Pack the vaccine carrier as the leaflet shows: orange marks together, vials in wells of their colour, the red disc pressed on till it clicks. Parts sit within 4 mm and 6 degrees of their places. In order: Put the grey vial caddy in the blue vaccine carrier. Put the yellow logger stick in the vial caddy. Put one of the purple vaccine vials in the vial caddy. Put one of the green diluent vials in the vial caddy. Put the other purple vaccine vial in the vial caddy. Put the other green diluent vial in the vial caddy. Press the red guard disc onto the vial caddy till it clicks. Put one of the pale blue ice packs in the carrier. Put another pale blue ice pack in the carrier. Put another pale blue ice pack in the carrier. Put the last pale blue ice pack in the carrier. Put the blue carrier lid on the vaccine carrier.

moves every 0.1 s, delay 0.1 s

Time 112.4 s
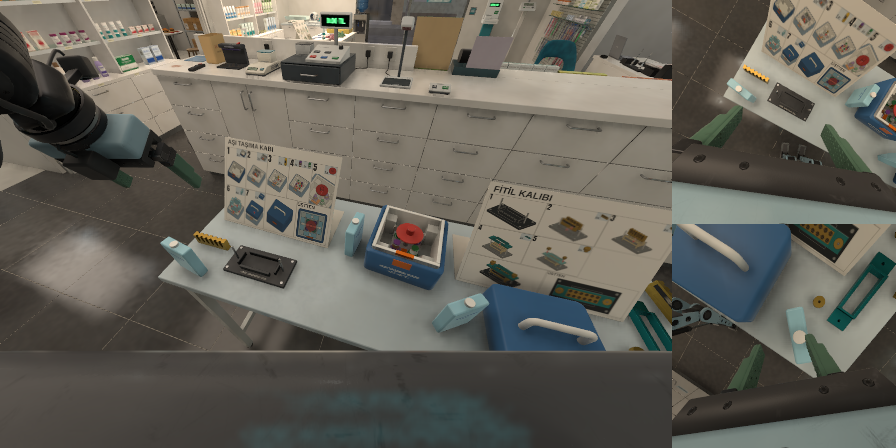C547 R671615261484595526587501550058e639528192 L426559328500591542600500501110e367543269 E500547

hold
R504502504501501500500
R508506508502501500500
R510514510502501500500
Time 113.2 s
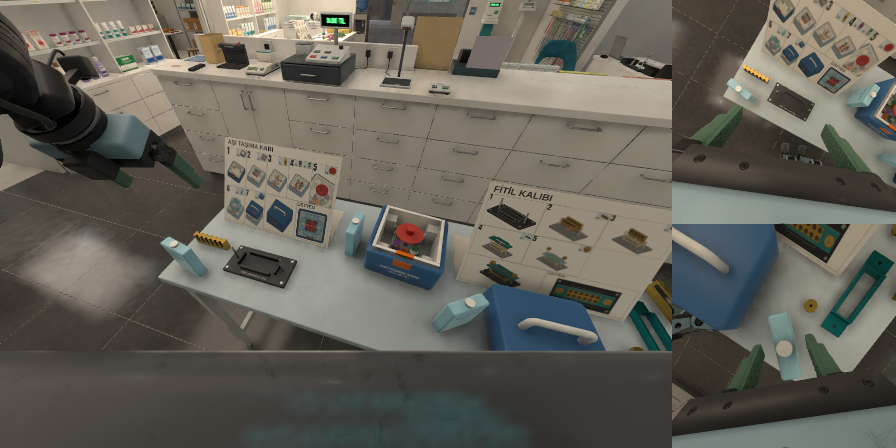C547 R676626265484594530588500548058e643535198 L426559328500591542600500501110e367543269 E500547

R500512500
R500506500
hold
hold
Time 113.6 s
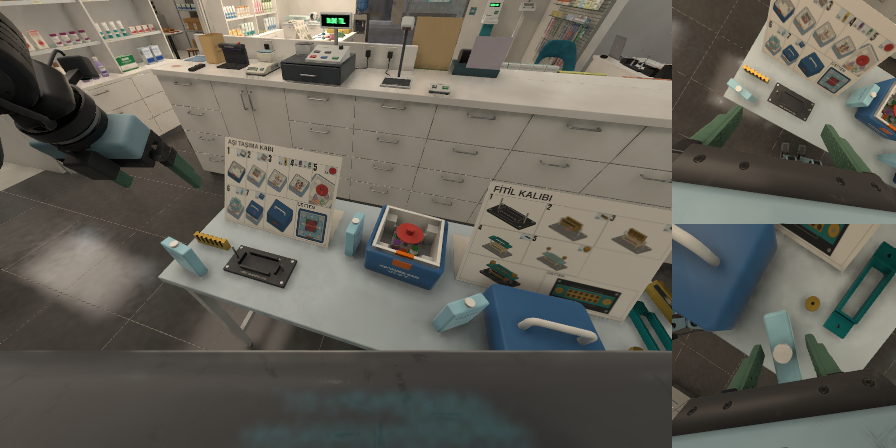C547 R676630266484594530588500548058e643536199 L426559328499591542600500501110e367543269 E500547

R500499499500500500461
hold
R500500500
hold
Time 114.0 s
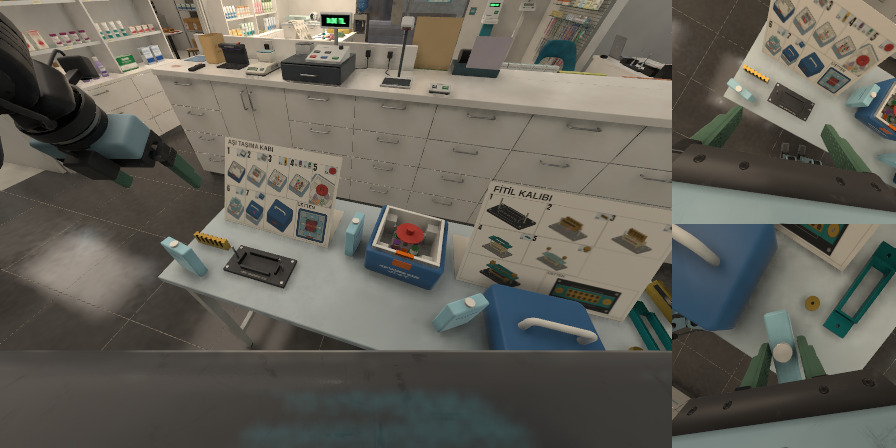C547 R676629265484594530588500548030e643536199 L426559328499591542600500501110e367543269 E500547

hold
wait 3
R500495500
R500488501
R500476500
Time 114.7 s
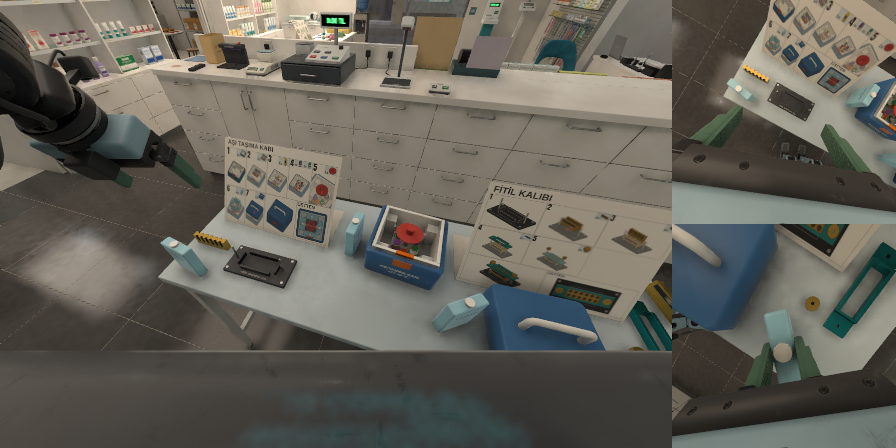C547 R676627266484594530588500548030e643535198 L426559328499591542600500501110e367543269 E500547

R499466501
R493462509500498500500
R484463519500497500500
R476469529501496500500
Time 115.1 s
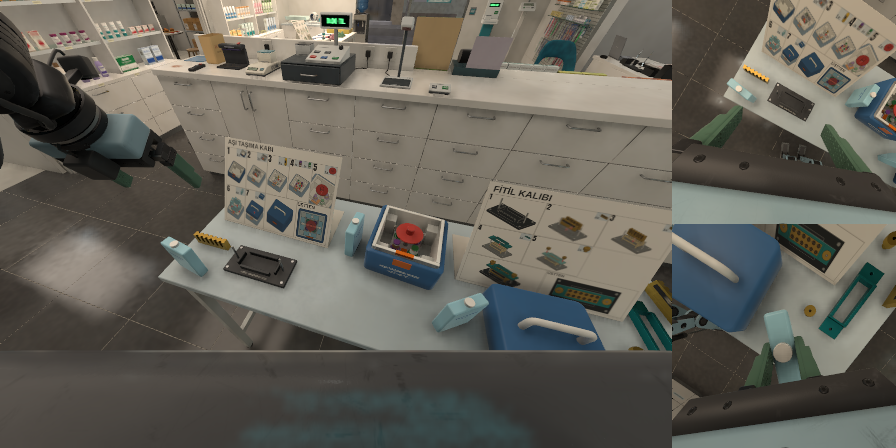C547 R672612270484594529587500550030e641529196 L426559328499591542600500501110e367543269 E500547

R471476537501494500500e504498509
R467482541500494501500e507503516
R466485542500494501500e508504520
R465488541500493500500e509506524
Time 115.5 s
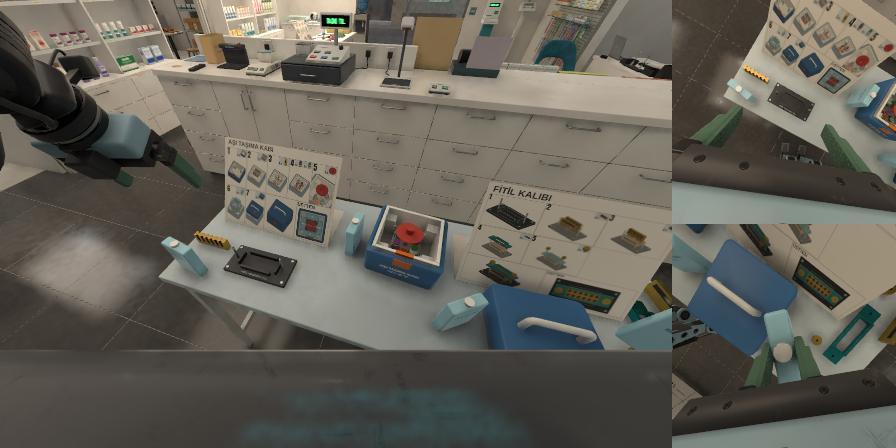C547 R658604286481594527582500557030e643529202 L426559328499591542600500501110e367543269 E500547

R465488542501493500500e509509525
R463490540501493500500
R461491538500493500500
R458490537501492500500
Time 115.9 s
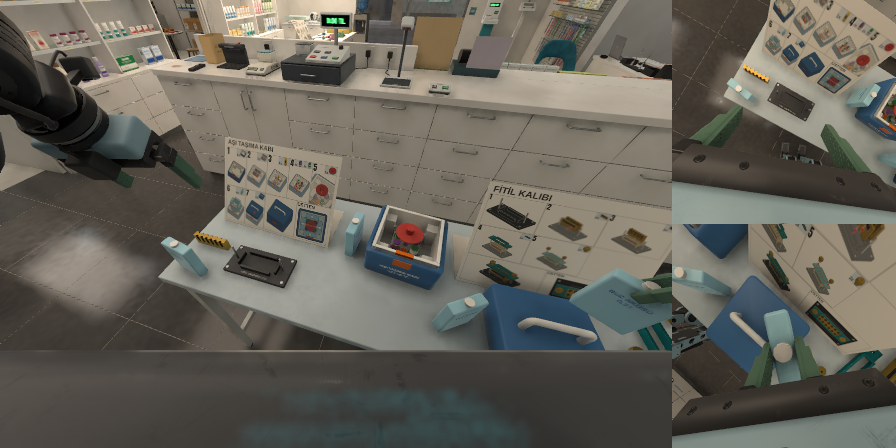C547 R642599304479594525575499566030e647534215 L426559328499591542600500501110e367543269 E500547

R457490535501492501500
R455490531500492501500
R454490529500492500500
R453491528501492500500
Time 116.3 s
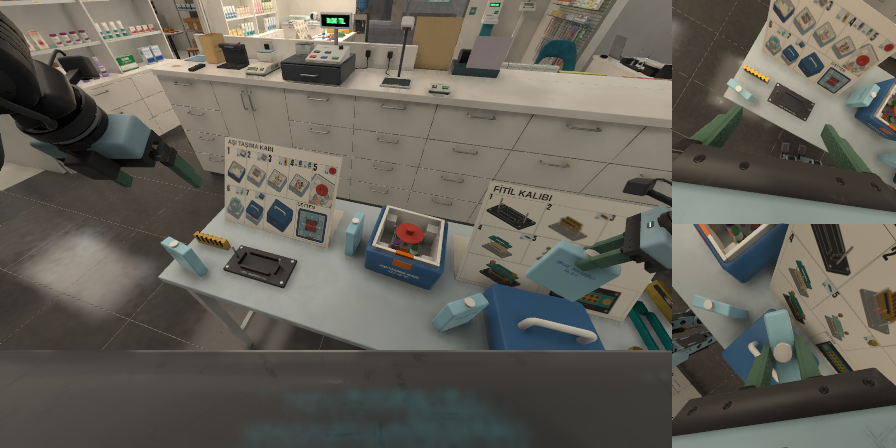C547 R622595318476594522566500575030e649542230 L426559328499591542600500501110e367543269 E500547

R452491526501492500500
R450491524500492500500
R449491522500492501500
R449491520500492501500e488514543
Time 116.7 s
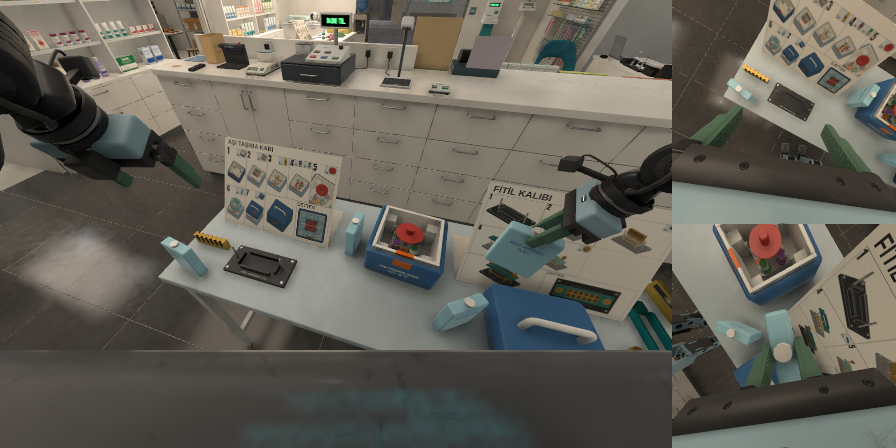C547 R600591329473594519557500582030e646552249 L426559328499591542600500501110e367543269 E500547

R448492519500493500500e484511544
R448492518501493500500e481511544
R448493518501493500500e478510544
R448497517500494500500e474509544
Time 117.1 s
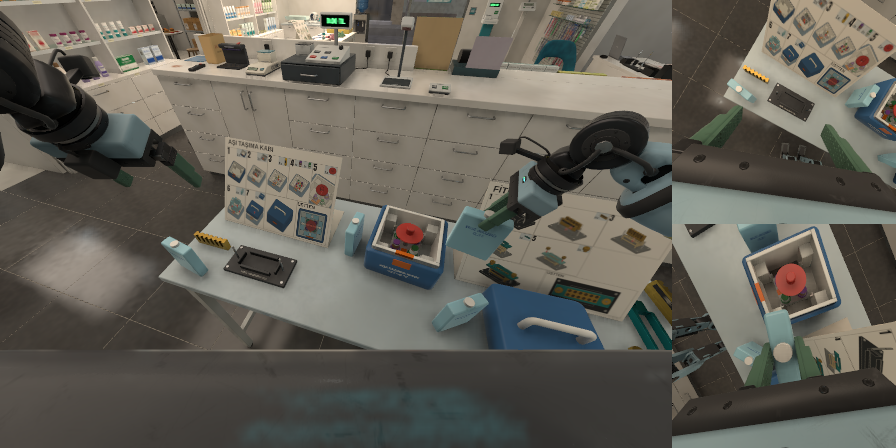C547 R577589337471594516547499588030e638557268 L426559328499591542600500501110e367543269 E500547

R448498517500494501500e471507541
R451502517500494501500e470507537
R455509515500495500500e472508532
R468516510501497500500
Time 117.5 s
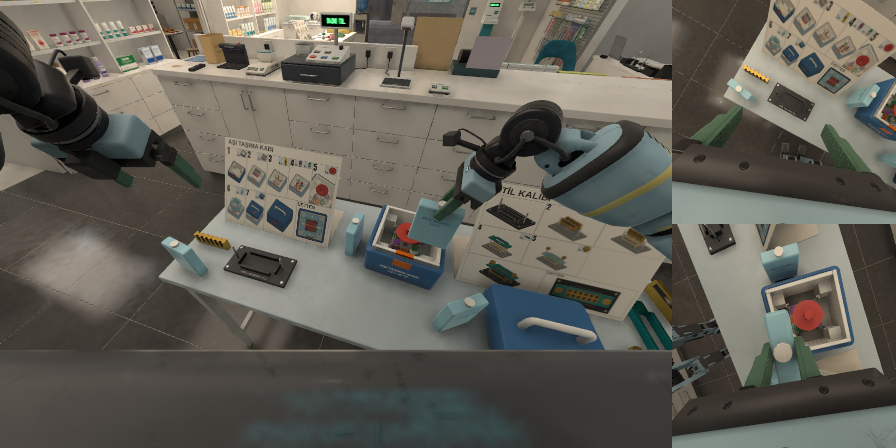C547 R555590344470594513539500592030e625560285 L426559328499591542600500501110e367543269 E500547

R481519506501498500500
R492516502
R498511500
R501505499
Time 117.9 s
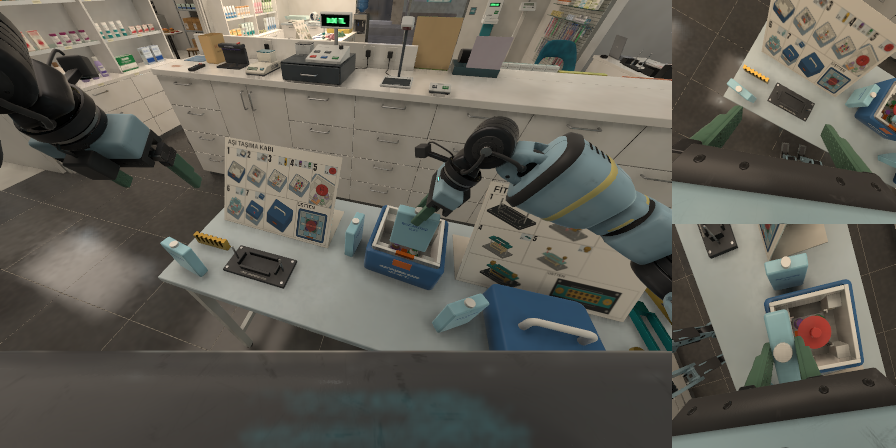C547 R550597345470594513538499593030e621563287 L426559328499591542600500501110e367543269 E500547

hold
R500499500
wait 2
R501501500499500500500
R501504500
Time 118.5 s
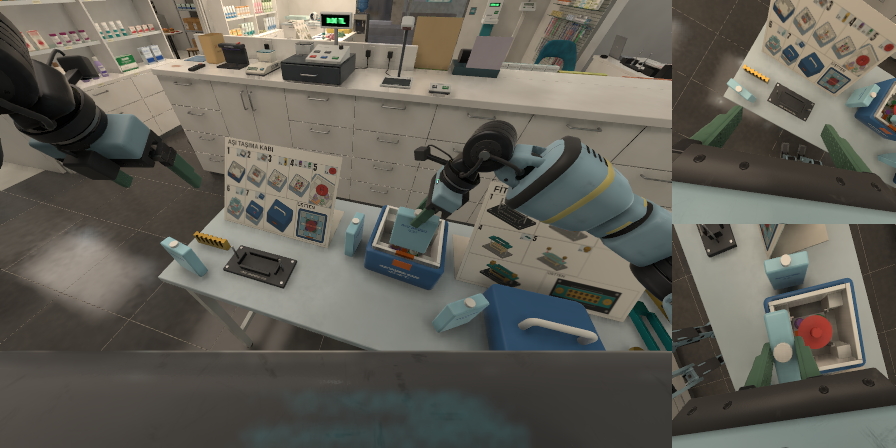C547 R550598345470594513538499593030e621564287 L426559328499591542600500501110e367543269 E500547

R500509499
R500512499
R501514499
R501514500499499500500
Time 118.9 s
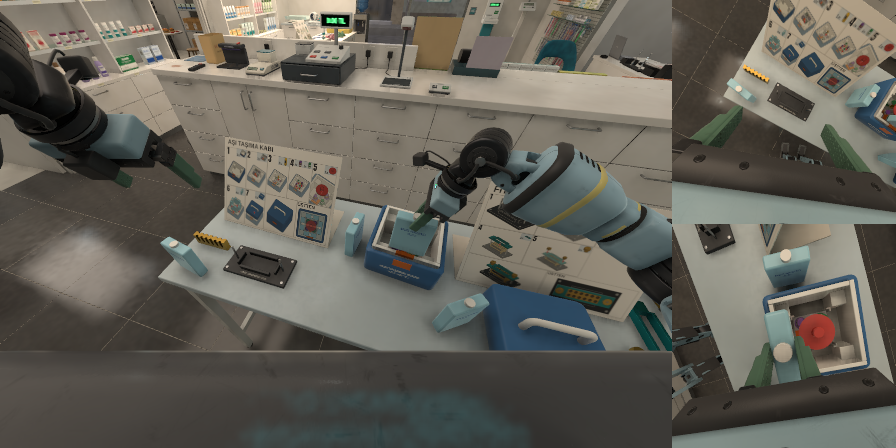C547 R550603345470595512538500593030e622566286 L426559328499591542600500501110e367543269 E500547

R500515500
R499515500500500500500
R500515499
R500514499
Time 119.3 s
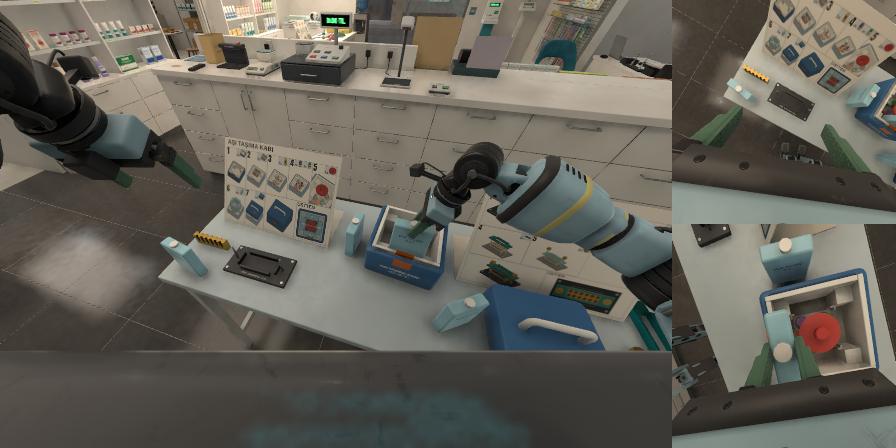C547 R550610345470595512537500593030e621569285 L426559328499591542600500501110e367543269 E500547

R500514499
R500515500
R500515500
R500514499
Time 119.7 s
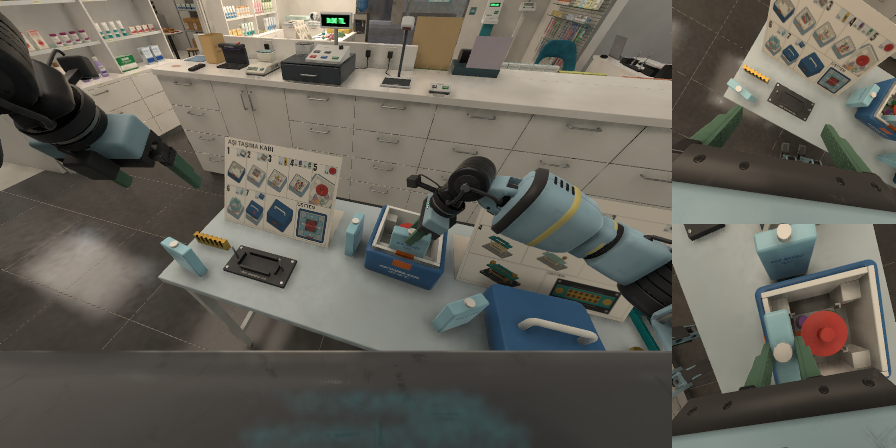C547 R550617345470595512537500593030e621572284 L426559328499591542600500501110e367543269 E500547

R500514499
R500513499
R500510500
R500506500
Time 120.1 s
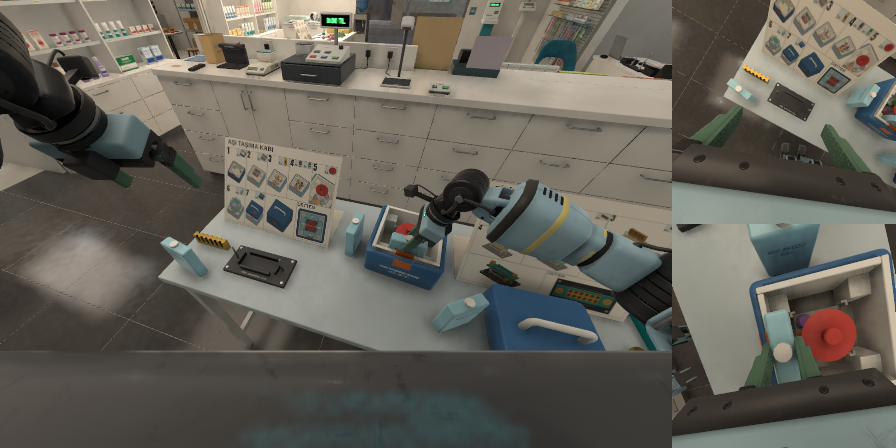C547 R550623345470595512538500593030e621574283 L426559328499591542600500501110e367543269 E500547

hold
hold
R500501499500500499511
hold
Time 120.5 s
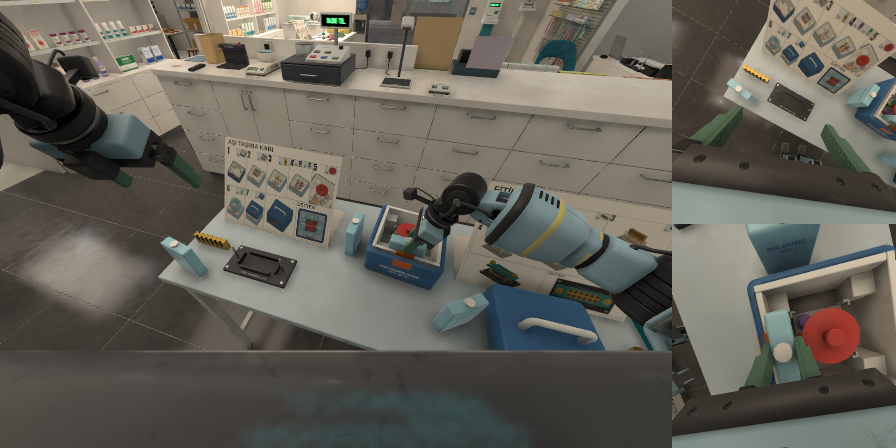C547 R550624345470595512537500593030e621574283 L426559328499591542600500501110e367543269 E500547

hold
hold
R500499500 L500501499500500500460
R500495500 L500506497500498500460
